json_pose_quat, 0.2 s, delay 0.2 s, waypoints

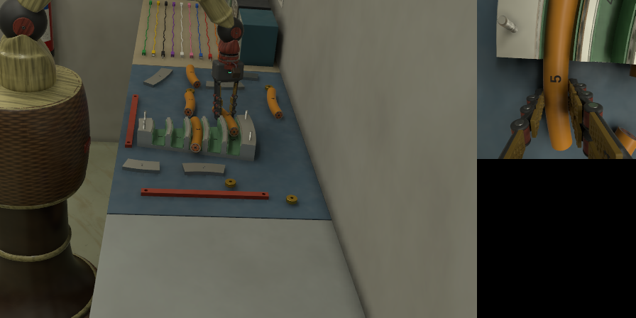R 609 179 31, 3 -12 -99, -92 -39 2, 32. Base. Camera 641 -1599 935, 1 86 -51, 99 4 10
{"arm": {"position": [0.609, 0.179, 0.031], "rotation": [0.040, 0.831, -0.553, 0.044], "gripper": 0.032}, "base": [0.000, 0.000, 0.000]}

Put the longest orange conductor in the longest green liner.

{"arm": {"position": [0.610, 0.175, 0.042], "rotation": [0.042, 0.829, -0.556, 0.044], "gripper": 0.020}}
